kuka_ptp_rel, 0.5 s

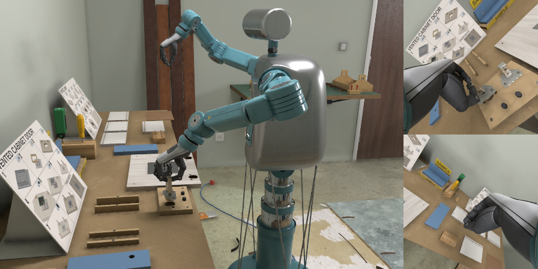R joints 107 42 -61 101 76 -100 45, 514 -199 402, 0 0 -100, 99 15 0, 0, tips 14 42 124, 21 50 125, 4 49 124. L joints 45 97 -62 126 45 -46 64, 401 434 95, 0 0 -100, -98 -19 0, 2, tips 18 -33 107, 18 -57 109, 6 -45 63. Torso joints 320. Base. Camera 189 1550 602, 9 -95 -29, -100 -10 1

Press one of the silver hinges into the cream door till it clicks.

R: PTP_REL {A1 -13.23, A2 -6.94, A3 -2.48, A4 0.15, A5 -6.36, A6 14.03, A7 -9.97}
R: GRIP(0.2)
R: SET_thumb({thumb_x -0.2, thumb_y -2.4, thumb_z 0.2})
R: SET_index({index_x 0.0, index_y 1.3, index_z 0.5})
R: SET_middle({middle_x -0.1, middle_y 0.1, middle_z 0.4})
L: PTP_REL {A1 8.95, A2 5.58, A3 10.22, A4 -5.80, A5 50.28, A6 -1.98, A7 -62.10}
L: GRIP(0.4)
SET_torso({t1 1.3})
